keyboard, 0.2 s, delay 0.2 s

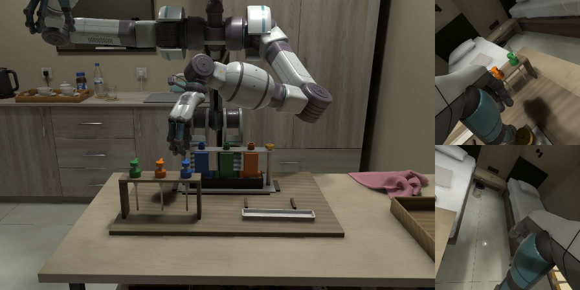R -529 12 1273, 0 100 0, -44 0 -90, 119, tips 21 -14 152, 30 130 154, 6 130 155. L -110 364 1098, 1 100 0, 28 -1 96, 36, tips 18 -29 153, 33 -85 155, 9 -85 154. Base. Camera 535, 0 31 95, 100 0 0

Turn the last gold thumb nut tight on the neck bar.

L> d5 w19 x5 thumb 1 1 0
